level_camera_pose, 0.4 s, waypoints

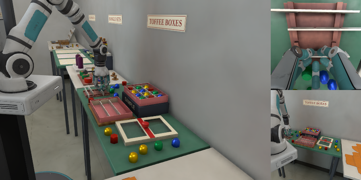R -209 441 1219, 0 100 0, 50 0 87, 21, tips 0 -18 147, 18 -6 147, 11 15 147, -11 15 147, -18 -6 147. Base. Camera 473, 1 34 94, 100 -3 0
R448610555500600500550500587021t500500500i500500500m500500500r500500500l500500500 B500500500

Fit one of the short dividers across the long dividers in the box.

R448610555500600500550500587000t500503499i496501499m496494500r505493499l509502499
